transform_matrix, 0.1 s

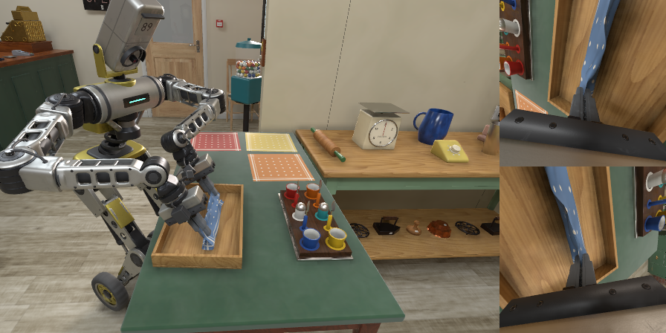R 571 -245 52, 47 24 -85, 76 39 53, 2. L 484 -77 51, 47 24 -85, -75 -39 -53, 2. Base. Camera 909 -700 543, -38 80 -46, 89 45 4
right matrix: -0.456 0.757 0.467 0.571 0.890 0.385 0.244 -0.245 0.005 0.527 -0.850 0.052; gripper: 0.002
left matrix: 0.459 -0.754 0.470 0.484 -0.888 -0.390 0.241 -0.077 0.001 -0.529 -0.849 0.051; gripper: 0.002
base: 0.000 0.000 0.000

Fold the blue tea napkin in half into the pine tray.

right matrix: -0.456 0.751 0.478 0.564 0.890 0.384 0.245 -0.248 0.000 0.537 -0.844 0.043; gripper: 0.000
left matrix: 0.459 -0.751 0.475 0.476 -0.888 -0.387 0.247 -0.080 -0.002 -0.535 -0.845 0.043; gripper: 0.000
